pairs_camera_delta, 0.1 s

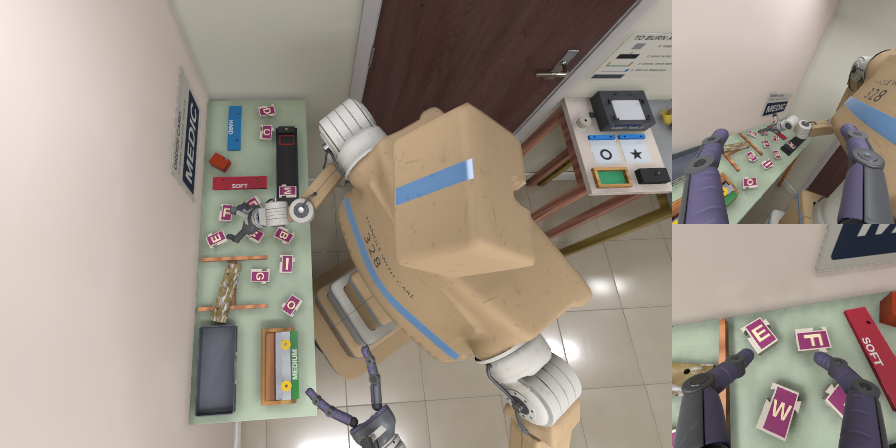R -331 -1 1226, -71 11 70, 18 -93 33, 70, tips 0 -43 146, 0 43 146. L 6 304 767, -58 -76 29, 75 -64 -17, 126, tips 0 75 146, 0 -74 147. Base. Camera 1258, 7 -32 -95

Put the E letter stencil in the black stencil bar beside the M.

R: position x=-15 y=+12 z=-5 rotation rx=-0.3 ry=+3.2 rz=+9.0 grip=+1 thumb thumb_x=+0 thumb_y=+0 thumb_z=+0 index index_x=+0 index_y=+0 index_z=+0 | L: position x=+0 y=+0 z=+0 rotation rx=+0.1 ry=+0.0 rz=+0.0 | base forward=+0 left=+0 turn_left=+0.0
